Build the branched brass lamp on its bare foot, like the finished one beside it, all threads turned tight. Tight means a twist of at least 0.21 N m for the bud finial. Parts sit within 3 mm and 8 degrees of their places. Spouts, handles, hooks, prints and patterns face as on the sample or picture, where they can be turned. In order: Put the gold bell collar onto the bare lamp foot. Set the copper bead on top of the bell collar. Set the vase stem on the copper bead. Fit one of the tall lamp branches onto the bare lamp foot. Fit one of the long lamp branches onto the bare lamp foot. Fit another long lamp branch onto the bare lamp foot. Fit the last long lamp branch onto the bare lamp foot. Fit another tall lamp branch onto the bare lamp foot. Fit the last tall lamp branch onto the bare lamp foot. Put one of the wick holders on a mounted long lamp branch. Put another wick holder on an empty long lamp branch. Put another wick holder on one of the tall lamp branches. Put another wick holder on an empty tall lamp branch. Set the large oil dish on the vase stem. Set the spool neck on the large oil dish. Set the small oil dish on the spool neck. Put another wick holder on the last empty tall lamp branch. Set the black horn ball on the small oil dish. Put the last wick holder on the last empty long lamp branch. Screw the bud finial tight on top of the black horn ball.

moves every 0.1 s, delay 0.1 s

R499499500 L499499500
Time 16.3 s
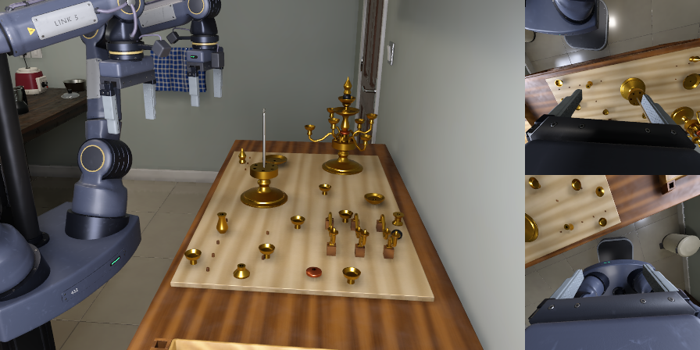C521 R433561478500600500463500407110e372521432 L462564548500600500537500593110e390523574

B500500502
B500500507
B501500513
R498500500 B502499520
B502499527
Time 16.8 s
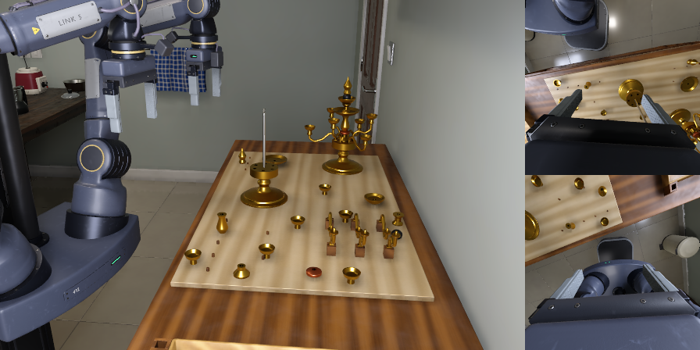C521 R434560480500600500465500406110e374521433 L461563551500600500535500594110e389523575

B502499533
B502500539
B503499546
B503499552
B503499556
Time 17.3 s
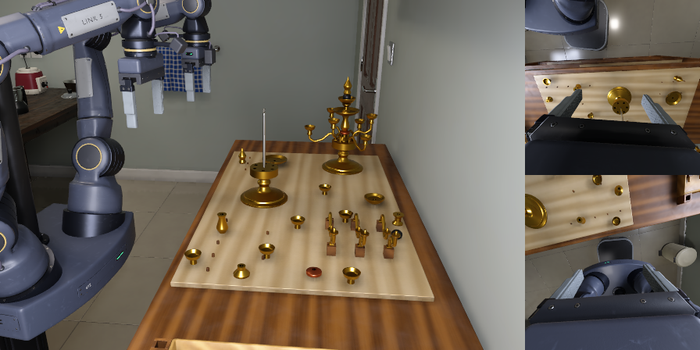C521 R437561490500600500479500402110e384521434 L454564564500600500521500598110e380523577

B504499560
B504499566
B504499571
B505499575
B505498576
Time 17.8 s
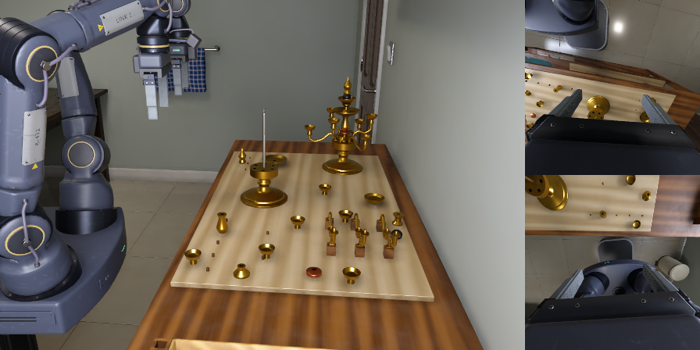C521 R440561508500600500504500400110e401521441 L438564584500600500496500600110e364523579

B505498579
B505499581
B505499584
L499500499 B505499584
B505498584
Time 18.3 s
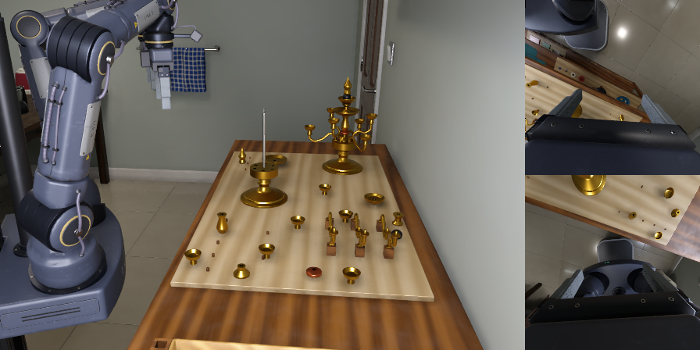C521 R437561530500600500534500406110e420521454 L412564602500600500466500594110e344523575

B506498586
B505498584
B505499585
B505499581
B505499580
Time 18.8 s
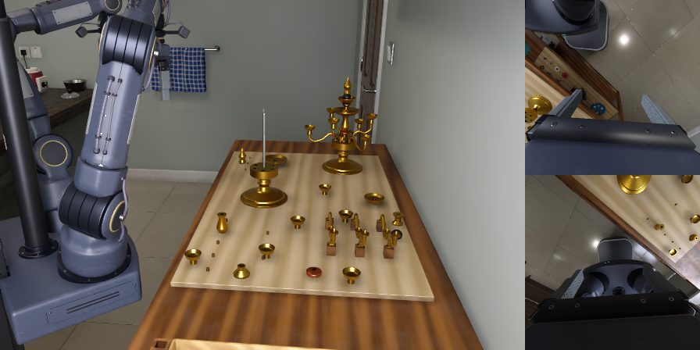C521 R427561551500600500562500421110e435521474 L381564612500600500438500579110e324523564

B505498576
B505498574
B505499570
B504499565
B503499561
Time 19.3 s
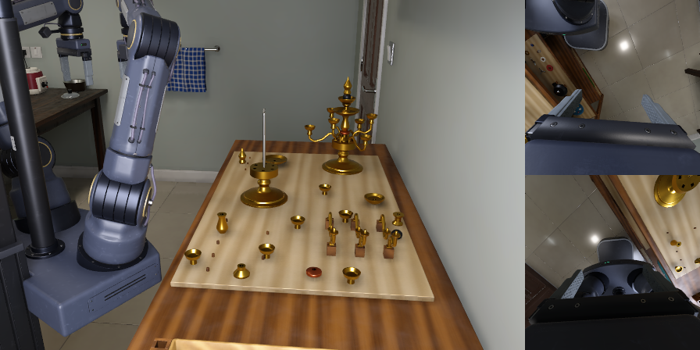C521 R413561567500600500581500441110e442521495 L352564612500600500419500559110e311523550

B503499556
B503499550
B503499546
B503499539
B502499533
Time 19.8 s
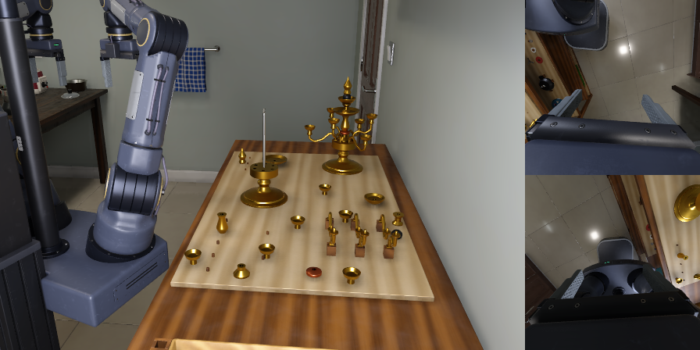C521 R401561575500600500591500458110e444521511 L333564607500600500409500542110e303523538

B502500527
B501500520
B501500514
hold
hold
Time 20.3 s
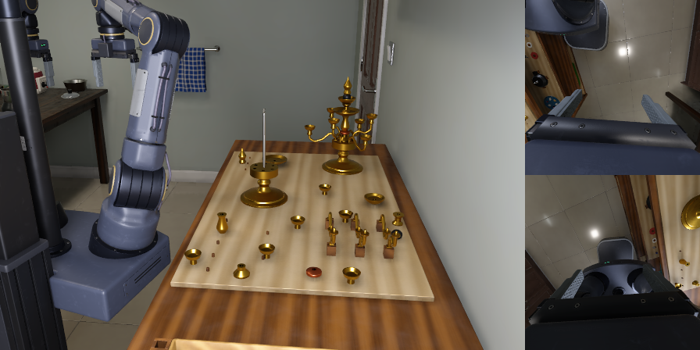C521 R396561578500600500594500466110e443521518 L325564604500600500406500534110e301523532

hold
hold
R513509482497506501460
R526518466495512502460
R532521459494515503460
R531520459494515504460
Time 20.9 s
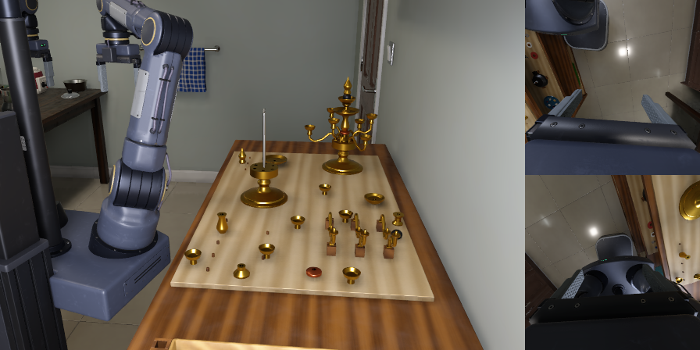C521 R401565571499600496590500457102e447520511 L325564605500600500406500534110e301523532

R530520460494515504460
R530521460494515504467
R530521460494515504500
R530521460495515504500
R529520461495515505500
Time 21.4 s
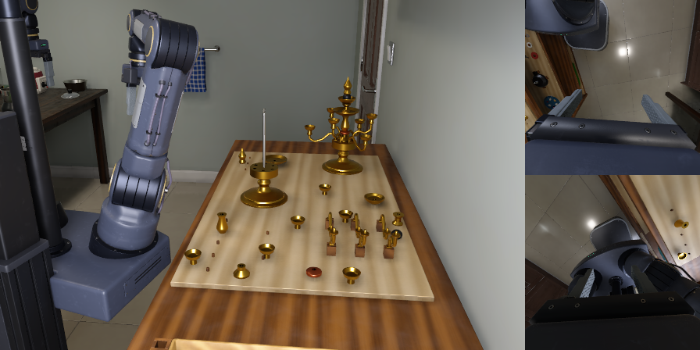C521 R418576550488598487575500434060e453523485 L325564604500600500406500534110e301523532

R529520462495514505500
R530521461495514505500
R529520463496514505500
R530521462496515505500
R529520463497514505500
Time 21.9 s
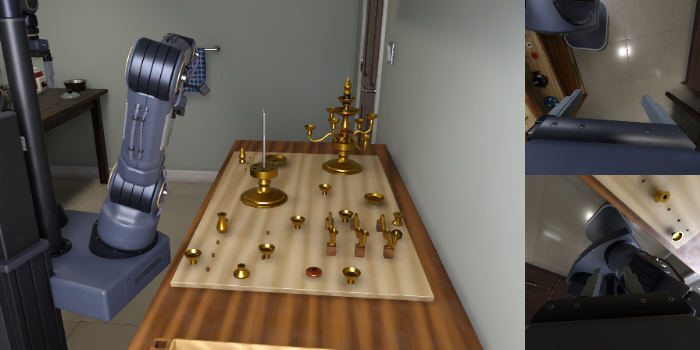C521 R434588529474595484554500416040e449531460 L325564604500600500406500534110e301523532

R529520463497514506500
R530520463497515506500e483511480
R530520464497514505500e485509485
R531521463497514505500e486506490
R531520464498514506500e489501496
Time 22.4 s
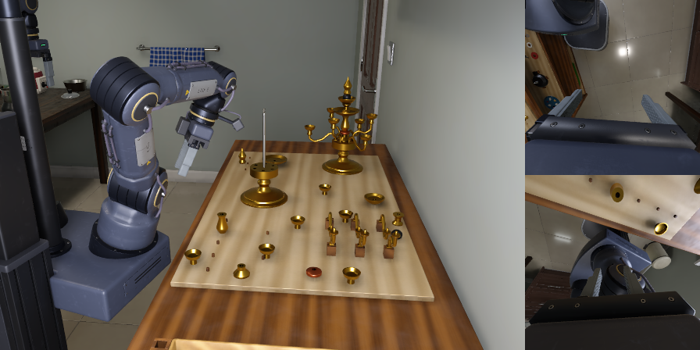C521 R450599509459590489528501404040e439538447 L325564604500600500406500534110e301523532

R532520464498515506500e494498501
R531520464498515506500e501496504
R531520464499514506500e507495507
R532521463499514506500e514496507
R533521463499515505500e521500505
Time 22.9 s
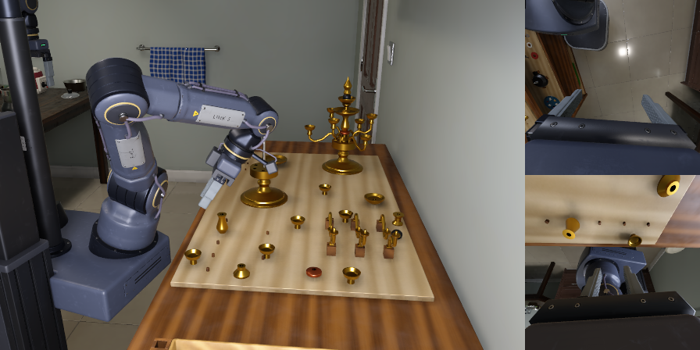C521 R466610490445584501501501400040e437537447 L325563604500600500406500534110e301523532

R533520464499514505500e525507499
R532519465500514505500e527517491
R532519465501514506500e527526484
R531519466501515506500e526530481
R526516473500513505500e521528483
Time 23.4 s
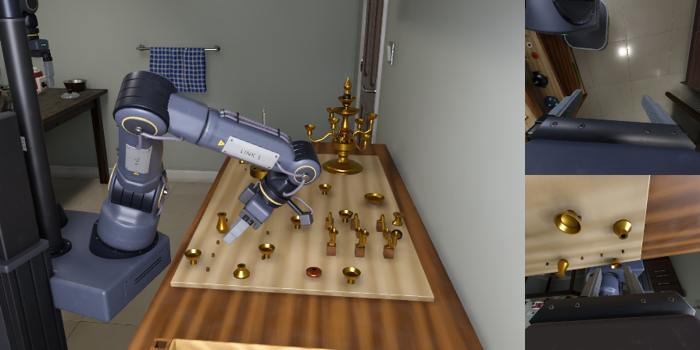C521 R482621471437576518473501404040e450544444 L325564604500600500406500534110e301523532

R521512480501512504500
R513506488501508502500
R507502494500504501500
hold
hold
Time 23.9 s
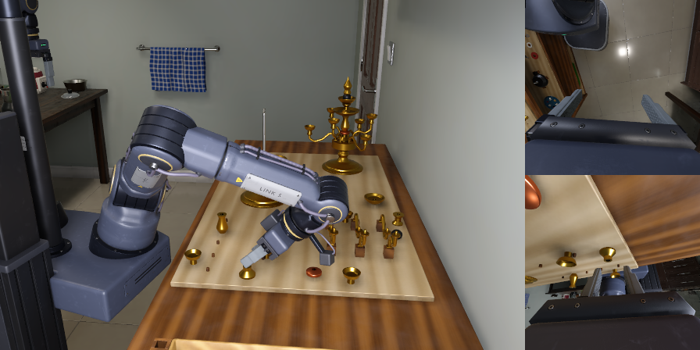C521 R491627462436571531456500410040e457555437 L325563604500600500406500534110e301522532

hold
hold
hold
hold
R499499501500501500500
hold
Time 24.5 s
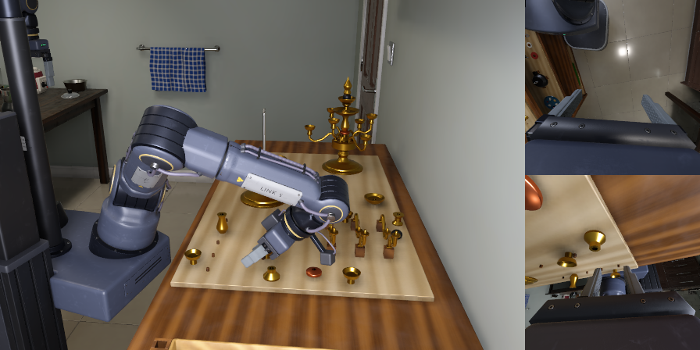C521 R491627462436571531456500410040e457555437 L325563604500600500406500534110e301522532

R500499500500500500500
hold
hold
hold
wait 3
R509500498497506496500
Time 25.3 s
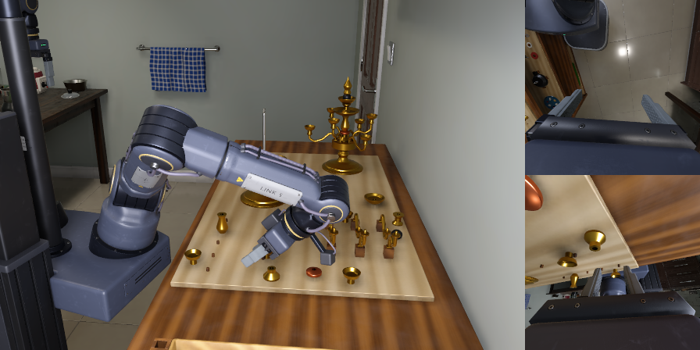C521 R492627462437571531456500410040e457555437 L325563604500600500406500534110e301522532

R519501495495512492500
R522501494495514491500
R520501495496514494500
R517500497499514499500
R513500498503513503500
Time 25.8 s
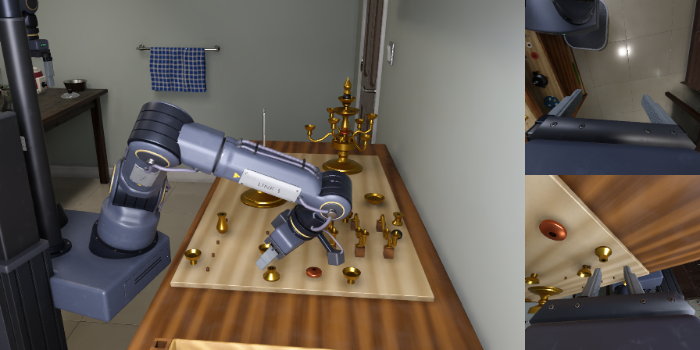C521 R501627459452579538437500422040e456554438 L325563604500600500406500534110e301522532

R510499499505513505500
R509498500506512506500
R505498500505508504500
R502499500503504502500
hold
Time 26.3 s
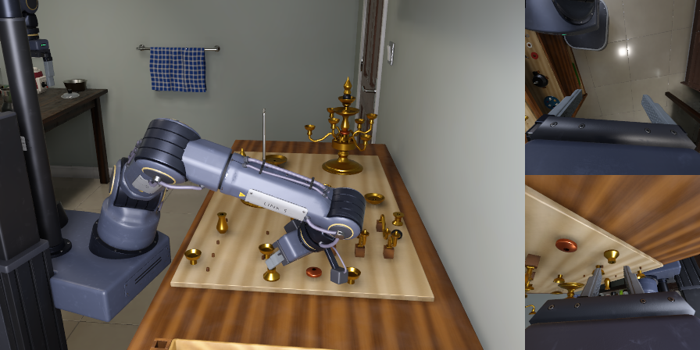C521 R506627459455571554423500436040e459560435 L325563604500600500406500534110e301522532

R500499501
hold
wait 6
R494508507
R488516514
R488516514
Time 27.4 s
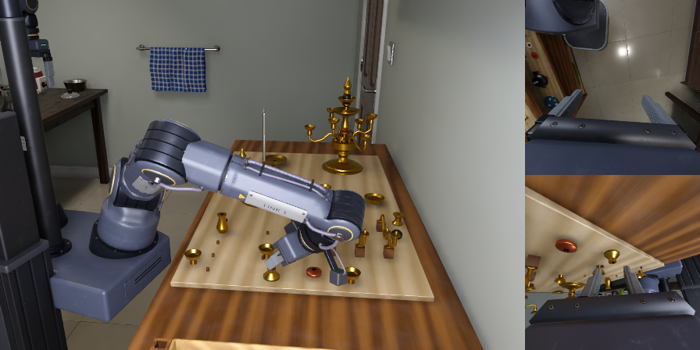C521 R505628460455571554423500436040e458560435 L325563604500600500406500534110e301522532

R491512511
R494507506
R497503503
hold
hold
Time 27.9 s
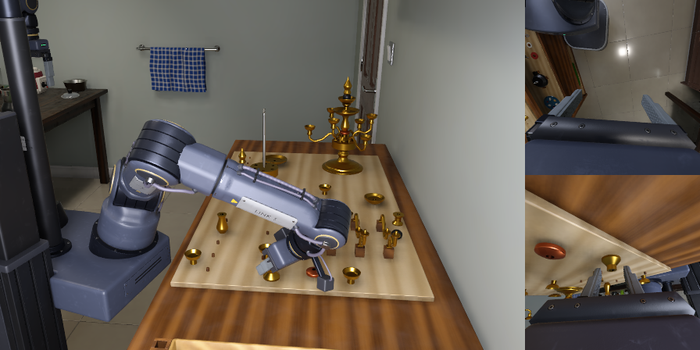C521 R501634465455571554423500436040e457560434 L325563604500600500406500534110e301522532

R500499500500500500460
hold
hold
hold
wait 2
R499497501
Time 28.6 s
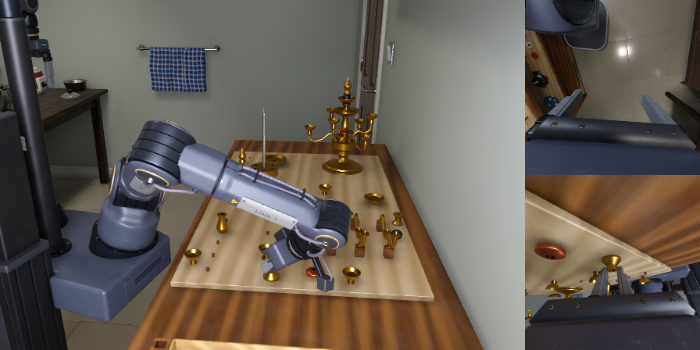C521 R501634465455571554423500436016e457560434 L325563604500600500406500534110e301522532

R499486504
R500474510500501500500
R500468523500503500500
R499468535500504500500
R499469543500505500500
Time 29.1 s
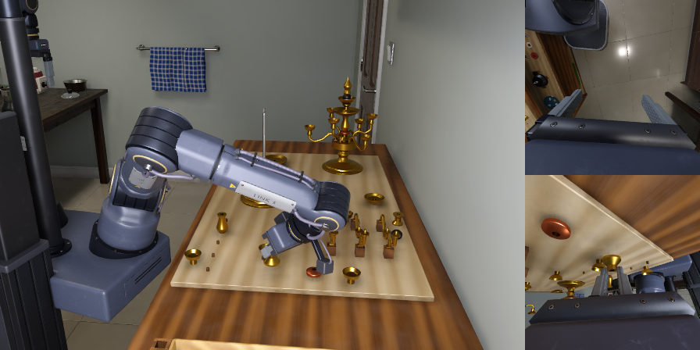C521 R501625470456571555422500438016e455554437 L325563604500600500406500534110e301522532

R499469547501506500500
R499469548501506500500
R499469547501506500500
R499469547500506500500
R499469546500505500500
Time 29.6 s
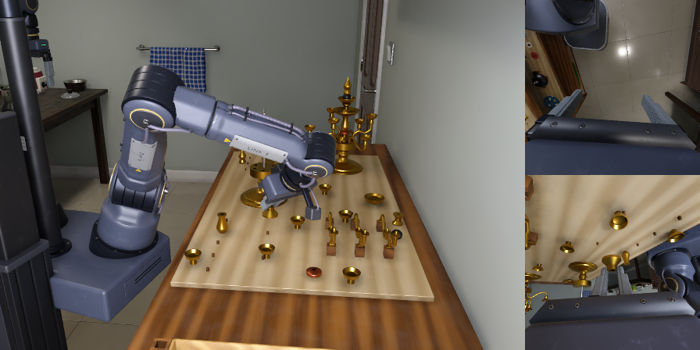C521 R501609494462571559416500446016e451539449 L325563604500600500406500534110e301522532

R500468547501505500500
R500468547501506500500e493485521
R500469547501506500500e493489516
R499469547501506500500e495492513
R499469546501505500500e497494510
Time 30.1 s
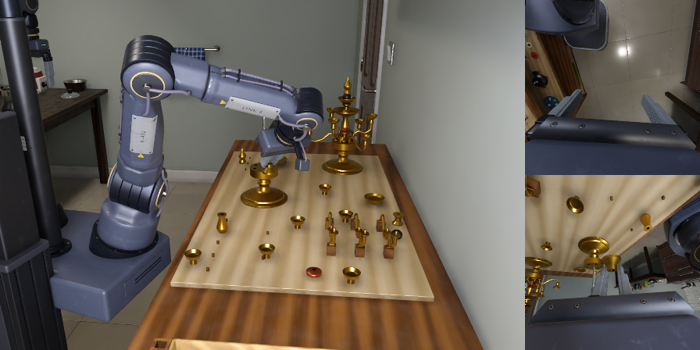C521 R500591522469571563410500456016e446528464 L325564604500600500406500534110e301523532

R500469546501505500500e500496509
R500469547500506500500
R499469546500506500500
R499470544501506500500
R499471542501506500500
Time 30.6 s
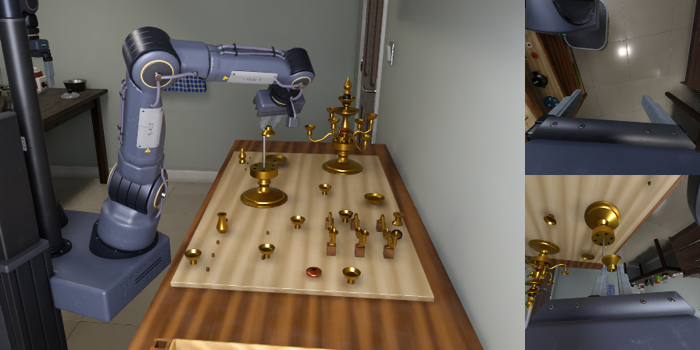C521 R500576545475571565407500464016e447526469 L325564604500600500406500534110e301523532

R500477533501505500500
R500483525501504500500
R500489515501503500500
R500495506
R500498500
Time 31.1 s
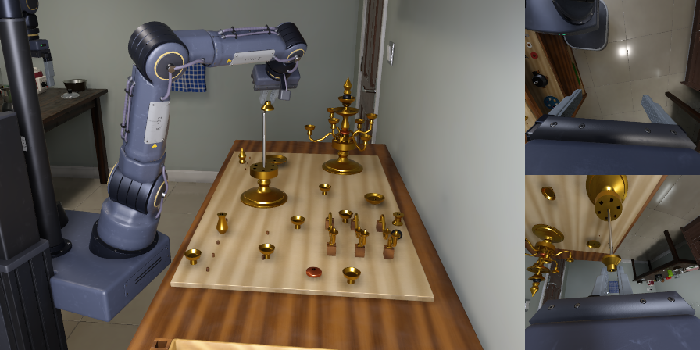C521 R500566561480571568404500472016e449525475 L325564604500600500406500534110e301523532

hold
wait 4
R499500499
hold
hold
hold
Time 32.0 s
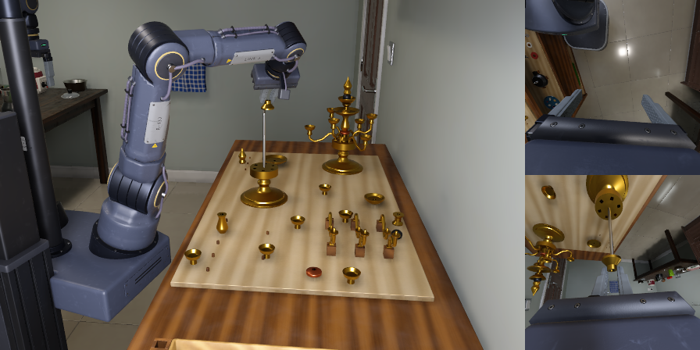C521 R500566562480571568404500472016e449525475 L325564604500600500406500534110e301523532

R499499499
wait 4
R497499508
R494500516
R494501517
R496502512
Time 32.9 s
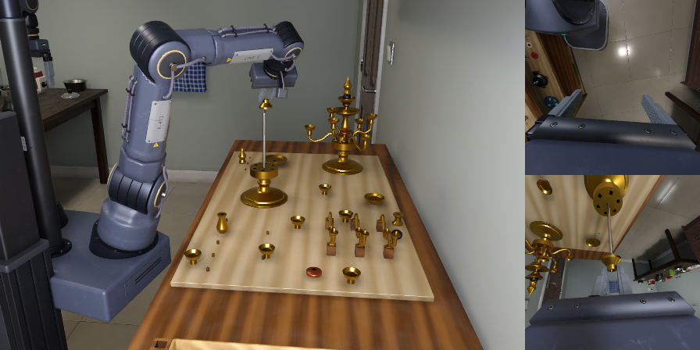C521 R498566566480571568404500472016e449524476 L325564604500600500406500534110e301523532

R497504506
R499507501
R500512499
R499518499
R499527499500501500500
